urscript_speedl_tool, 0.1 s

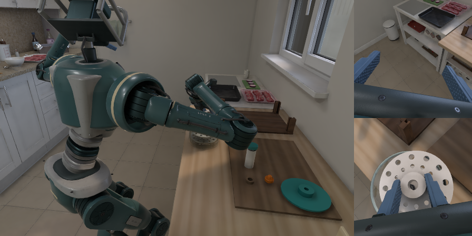R 154 420 953, 39 80 45, 75 0 -66, 40. L -359 147 1238, 58 47 66, 58 33 -75, 110. Base. Camera 590, 0 43 90, 100 -1 0

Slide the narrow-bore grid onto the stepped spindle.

speedl(in_tool([-0.003, -0.050, 0.001, 0.00, 0.00, 0.00]), a=5) # right
rq_move(185) # right
speedl(in_tool([0.000, 0.000, 0.000, 0.00, 0.00, 0.00]), a=5) # left
rq_move(0) # left
set_base([0.000, 0.000, 0.00])
